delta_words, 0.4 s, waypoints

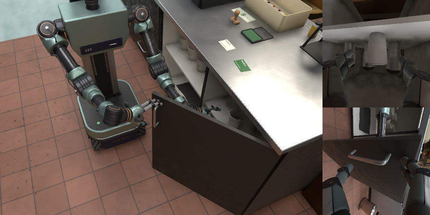R -20 990 805, 68 54 50, 43 -84 32, 109, tips 0 -64 145, 12 63 147, -12 63 147. L 363 1187 939, 90 41 12, -13 0 99, 104, tips 0 61 145, 12 -60 147, -12 -60 147. Camera 1758, 2 76 65, 100 -2 0

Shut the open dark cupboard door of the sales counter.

R left 19 down 4 away 18 tipaway 1 ccw 3 tipright 4 open 1t500500501i500501500m500500500 L right 0 tipaway 0 open 1t500500500i500499501m500500500
